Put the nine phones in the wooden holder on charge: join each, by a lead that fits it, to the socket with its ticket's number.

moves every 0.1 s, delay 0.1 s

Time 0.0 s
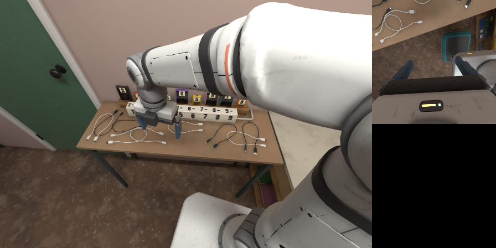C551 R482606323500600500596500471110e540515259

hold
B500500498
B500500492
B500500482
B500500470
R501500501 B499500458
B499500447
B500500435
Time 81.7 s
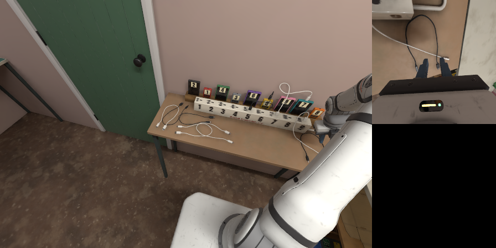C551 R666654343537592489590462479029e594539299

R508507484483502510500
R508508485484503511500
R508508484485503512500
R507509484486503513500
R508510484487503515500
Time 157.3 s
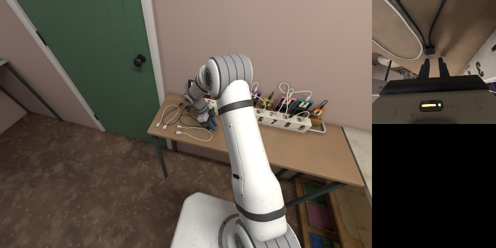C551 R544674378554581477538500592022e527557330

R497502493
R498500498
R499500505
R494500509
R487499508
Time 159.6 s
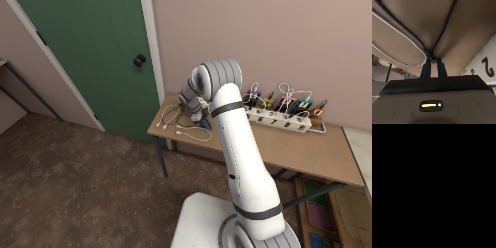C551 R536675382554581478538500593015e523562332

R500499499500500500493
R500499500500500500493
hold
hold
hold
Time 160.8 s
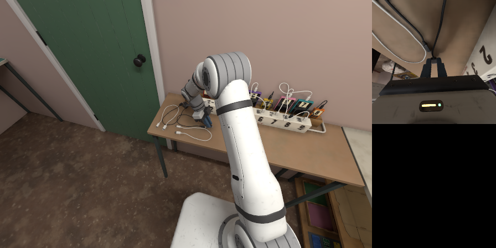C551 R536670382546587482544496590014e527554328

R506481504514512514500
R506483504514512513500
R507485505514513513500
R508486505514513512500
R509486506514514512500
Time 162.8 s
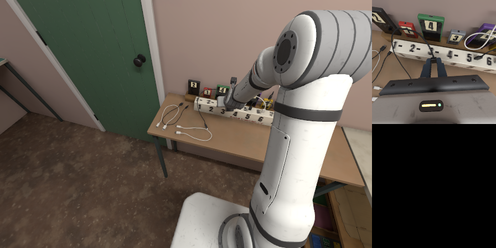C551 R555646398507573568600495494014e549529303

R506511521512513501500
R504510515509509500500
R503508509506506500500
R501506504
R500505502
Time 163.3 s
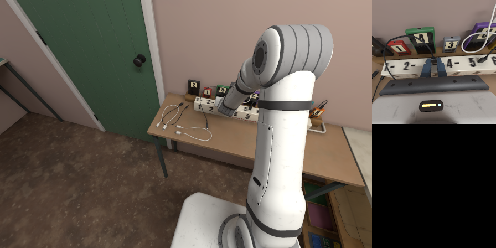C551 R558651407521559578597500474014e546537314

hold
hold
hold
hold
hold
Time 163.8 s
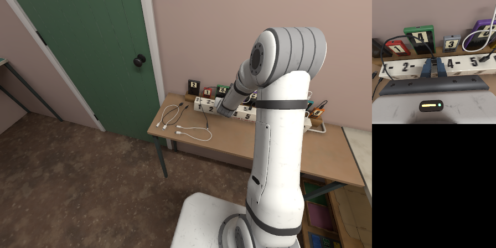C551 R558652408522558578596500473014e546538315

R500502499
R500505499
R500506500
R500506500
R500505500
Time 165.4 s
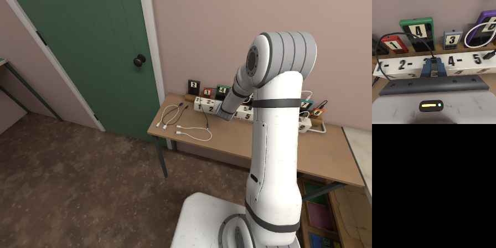C551 R558657408522558579596500473014e546540318

hold
R500498499500500500515
R500498499500500500510
hold
hold
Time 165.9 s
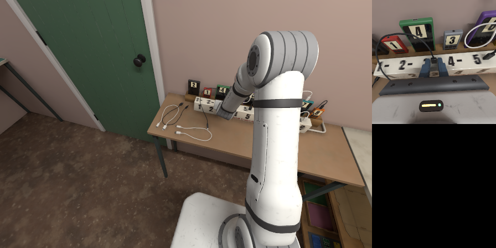C551 R558656408522558578596500473024e546540318

hold
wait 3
R498492490
R495484481499500500500
R492481474494499504500
R491485474489497509500
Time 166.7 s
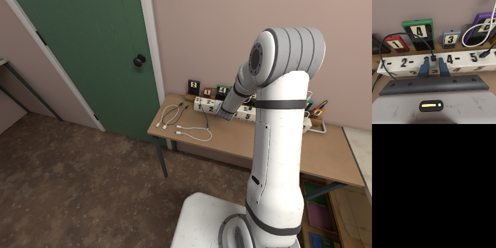C551 R557653404522559578596500473024e546537314

R491490476486496511500
R490494477484495511503
R488498481483495510500
R486501484482495509500
R485505486482494508496
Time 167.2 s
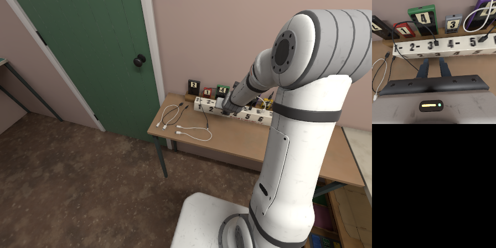C551 R552648392505578562597511479027e548527301

R486506488481494507500
R486507489481495506500
R486506489481495505506
R486506490481494504500
R487507491481494503500
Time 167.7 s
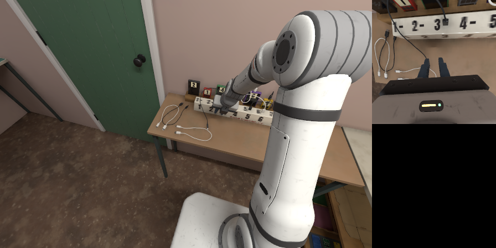C551 R545651385490594533597516483023e549529303

R488508492481494502500
R488508492481494501500
R487508493481494500500
R486509494481494500500
R487511496481494499500
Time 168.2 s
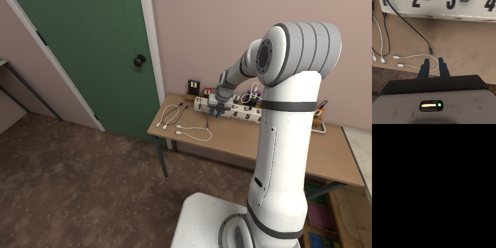C551 R538655381486599498598514489023e547536313

R489512499482494498500
R491515504482494497500
R494517509482495496500
R498517514483497496500
R500514515485498495500
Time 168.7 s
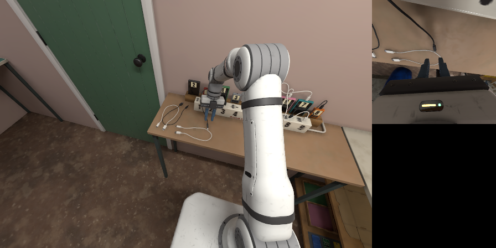C551 R533661382492593465600507496023e543552329

R502510512490498496500
R502506508494499498500
R501502503498500499500
R500501501
R499500500500500500500
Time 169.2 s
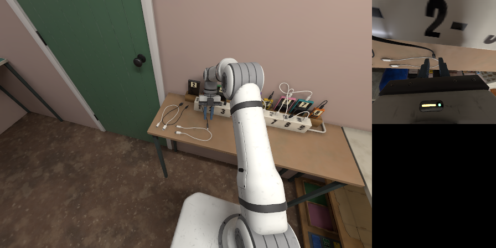C551 R534666388498586450600501497023e541567339

R500500500
hold
R500502498
R499511488499498500500
R498521480497496500500
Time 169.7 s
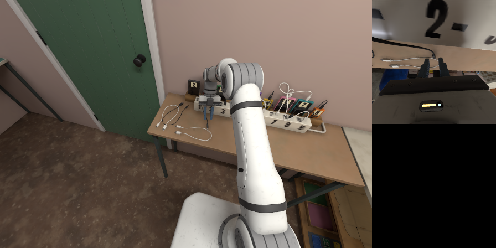C551 R533666387498586450600501497023e541567339

R498520483
R499514493
R500506499
hold
hold
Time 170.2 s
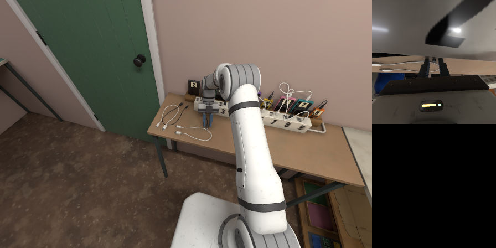C551 R533674382500585447600501501023e539569339

R500499500500500500486
hold
hold
hold
R500502500
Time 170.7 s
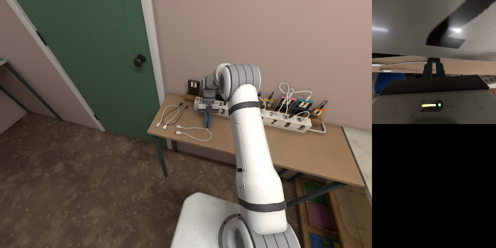C551 R533674382500585447600501501009e539569339

R500505500
R500506500
hold
R500503500
R500500500
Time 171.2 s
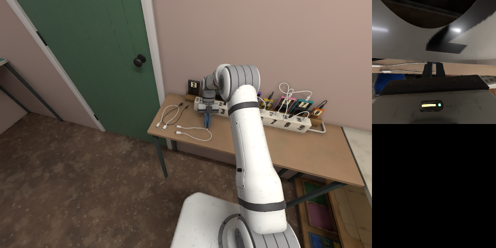C551 R533675382500585447600501501009e539570340

R500499500500500500497
hold
R500499499501500500497
R500499500501500500497
hold
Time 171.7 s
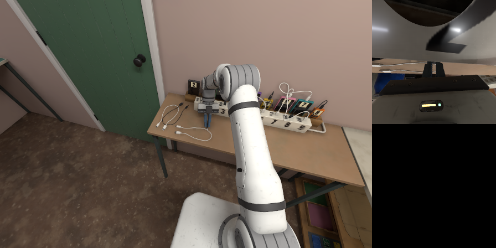C551 R533675382500585447600501501008e539569339

hold
hold
R498494494504499505500
R497489489510499509500
R498484486517499512500
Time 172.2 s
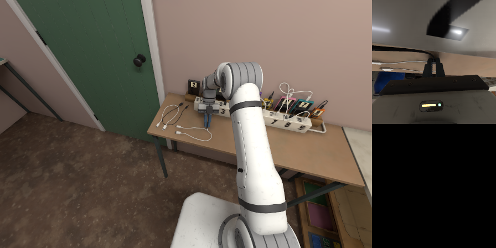C552 R532673380497587451600505502008e540567338

R500484487521500513500
R502483490524500512500
R504481493525500509500
R506480497526500505500
R507480500527500502500
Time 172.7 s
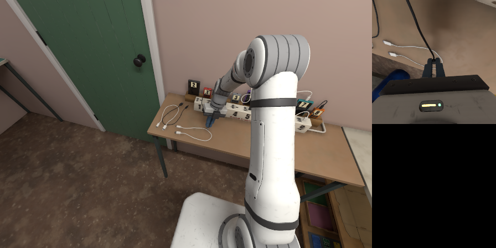C551 R533665375479597488597522508008e546543321

R508480502527500498500
R510480503527500495500
R511480505526500492500
R512480506525500489500
R514480507523500485500
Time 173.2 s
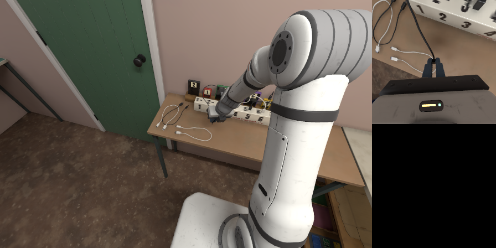C551 R538655377486593535598509517008e547528302

R515481508522501483500
R515479510521502482500
R518477511520503481500
R523473514519504480500
R526470518518506482500
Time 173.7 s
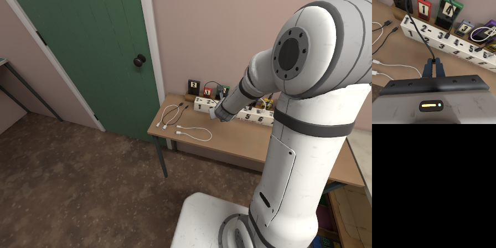C551 R547644382513573567596472511008e544523293

R531469526518510487500
R534471534518511494500
R532480541516510503500
R526492545514508511500
R520504548510506517500
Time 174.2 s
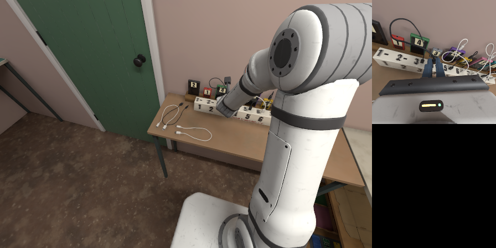C551 R562631398533549581592463485008e545525296

R517513548507504521500
R520515541504504521500
R524515531502504518500
R521512517500504513500
R514509506499503508500
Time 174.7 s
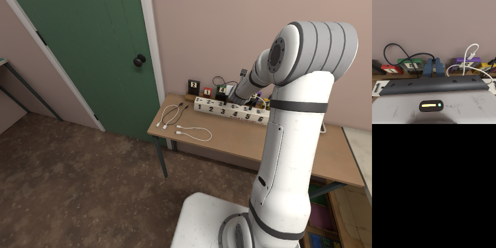C551 R573637418524551583597495475008e552534311

R506505500
R502504499
hold
R500501500
hold
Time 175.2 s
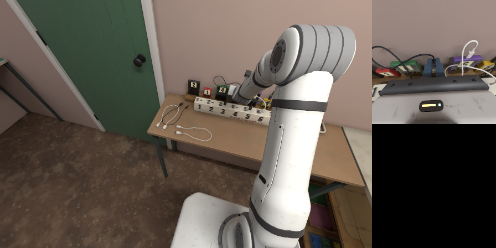C551 R575640419523552582596499473008e555536313

hold
hold
hold
hold
hold
hold
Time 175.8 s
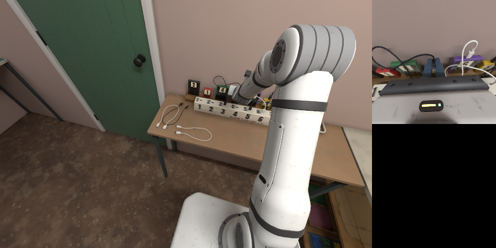C551 R575640419523552582596499473008e555536313

R501503499
R502506499
R502507500
R501506500
R500505500
R500506500
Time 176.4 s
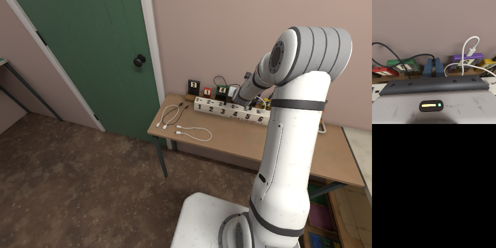C551 R576642419523552582596499473008e555537315

R500508500
R500510499
R500511500
hold
R501510500
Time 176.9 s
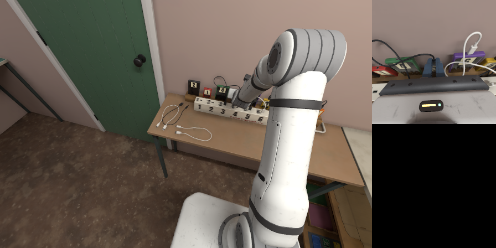C551 R576644419523551583596500473008e556539317

hold
R501507500
R500504500
R500503500
hold
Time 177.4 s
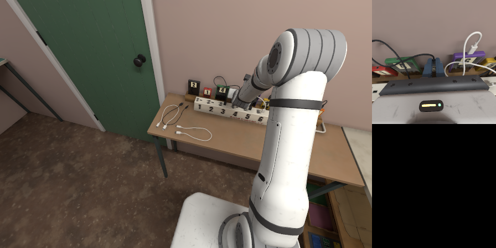C551 R576644419523551583596500473008e555539316

hold
R500502499
R500500500499500501505
hold
hold
hold
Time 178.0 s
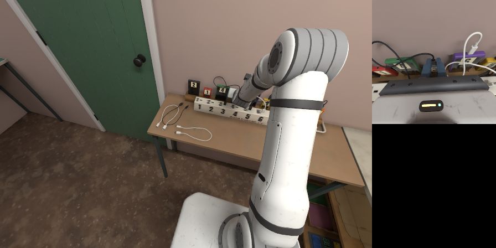C551 R576644419523552582596500473013e555538315

R500500499500500500487
hold
hold
hold
hold
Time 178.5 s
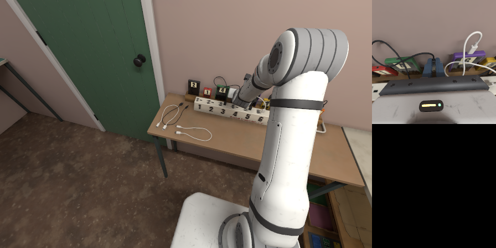C551 R576644419523552582596500473008e556538315

R500504500
R500507500
R500510500
R500512500498500500500
hold
hold
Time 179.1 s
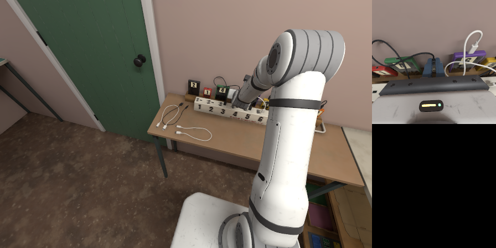C551 R576644419523550583596500473008e556539317

R501504500
R501499499
R501498500
hold
hold
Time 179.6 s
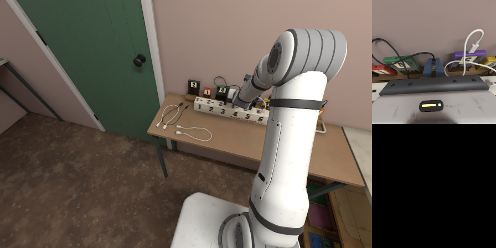C551 R576645419523553582596500473008e556539316

hold
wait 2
R500499500501500500514
R500499500501500500510
hold
hold
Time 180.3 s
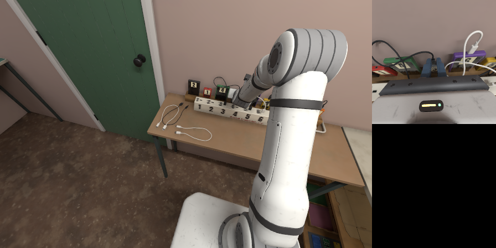C551 R576644419523552582596500473017e556539316

hold
hold
R499500499
R499500500500500500482
R499500500
hold
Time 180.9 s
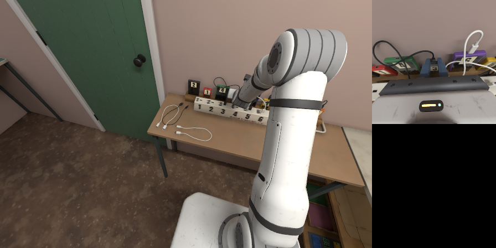C551 R576644419523552582596500473017e556539316

hold
hold
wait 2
R500502500
R500504500
R500506500
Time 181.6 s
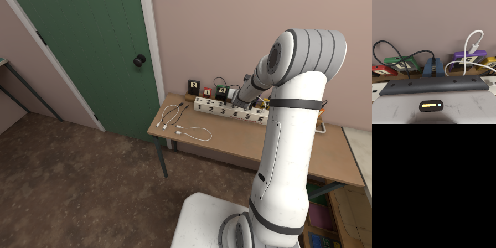C551 R576644419523552582596500473008e556539316

R500508500
hold
R500507500
R500504500
R500501500
hold
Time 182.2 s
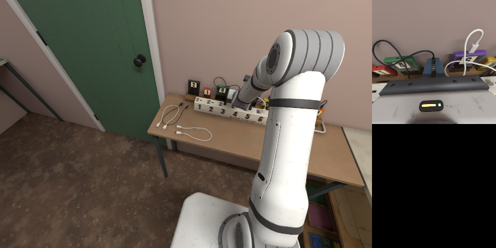C551 R576645419523551583596500473008e556539317

hold
R500500500
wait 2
R500500500500500500514
R500500500500500500510
hold
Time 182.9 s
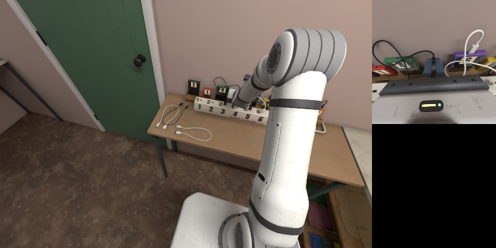C551 R576645419523552582596500473008e556539316

hold
hold
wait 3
R497493489
R494486477499501501500
R491481465498504506500
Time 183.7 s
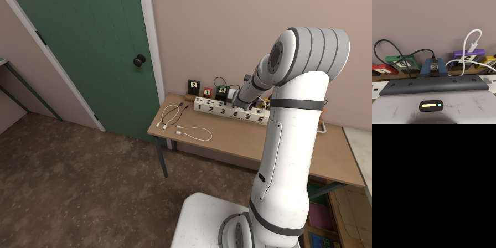C551 R575643416523553582596500473018e555538315

R489482459496507512500
R487485457495509517500
R485488459494510519511
R480494464493510519500
R475500470493510519500
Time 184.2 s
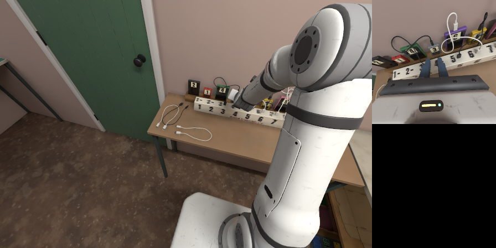C551 R568635396519564575589521459022e552525297

R470506476492509520500
R468509480492509520500
R469511484492509519500
R469511486491509519500
R470512489491508519500
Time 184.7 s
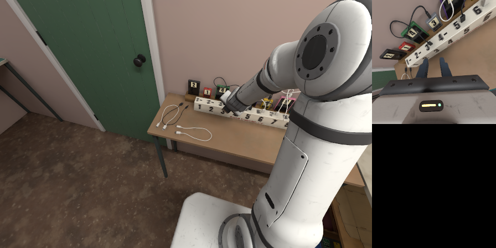C551 R553639384507578563570541441029e549521289

R470512491490509519500
R469513492490509518500
R468512492489509517500
R469511492489509517500
R470511492489509517500
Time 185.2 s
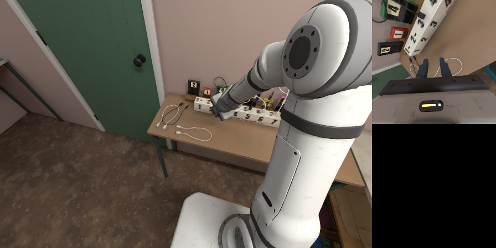C551 R536645379489587548544548424029e547523292

R470512492489510517500
R468512492488510517500
R467513492487509516500
R468513492487509516500
R468513492487509516500
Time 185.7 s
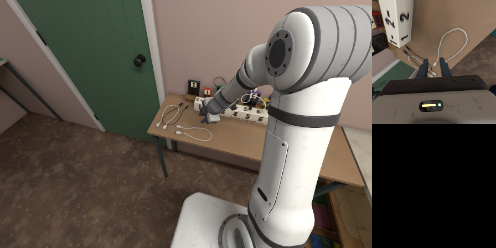C551 R520652375470590532516538409029e544526298

R468513492486508515500
R466515492485508514500
R467518493485508514500
R471520493485507512500
R477520494487506510500
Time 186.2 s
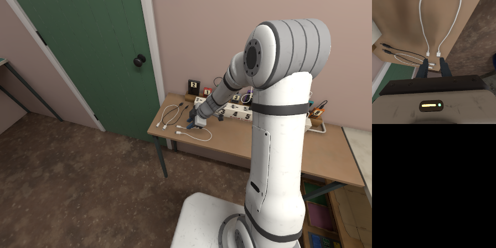C551 R503659371451586515494514401029e540533308

R486517495490504507500
R493511497494503504500
R498505499
hold
hold
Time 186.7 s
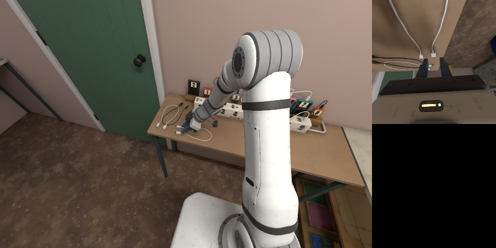C551 R497666370445583508487501401029e538539316

hold
R488511503500500502500
R477521505500500503500
R480523504
R492516501
R499508499
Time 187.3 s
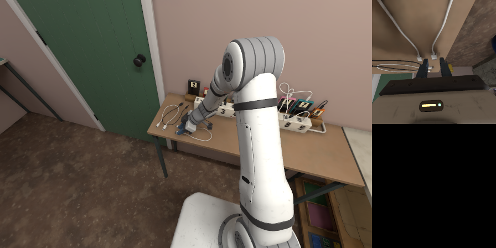C551 R491672371442581507487500401029e535544321

R500505500
hold
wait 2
R500500500500500500471
hold
hold
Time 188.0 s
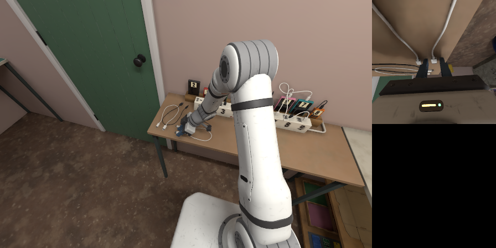C551 R491675371442581508487501401029e534546323

hold
hold
hold
hold
hold
R501489500504498498500
